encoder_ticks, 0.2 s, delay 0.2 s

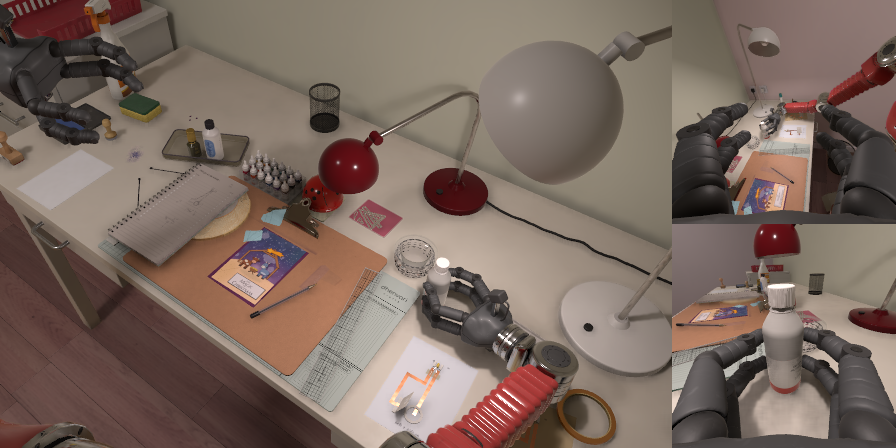R joints 32 29 20 41 97 -86 -10, 605 -429 58, 61 78 -13, 79 -62 0, 35, tips 18 -25 145, 18 25 146, -18 25 146, -18 -26 146. L joints 55 19 -12 104 -73 85 -131, 476 39 463, -10 -98 -17, -98 13 -18, 82, tips 18 49 146, 18 -49 147, -18 -49 147, -18 49 147. Torso joints 416. Camera -9 -373 838, 67 16 -72, 24 -97 2
2415,2380,2281,2515,3155,1072,1931,35,18,-25,145,18,25,146,-18,25,146,-18,-26,146,2668,2268,1907,3233,1213,3016,562,82,18,49,146,18,-49,147,-18,-49,147,-18,49,147,416

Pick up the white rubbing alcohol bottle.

2393,2375,2287,2578,3157,1078,1974,20,18,-1,135,18,-13,128,-18,-13,128,-18,12,128,2685,2267,1879,3213,1198,3030,557,65,18,39,146,18,-36,147,-18,-36,147,-18,36,147,416
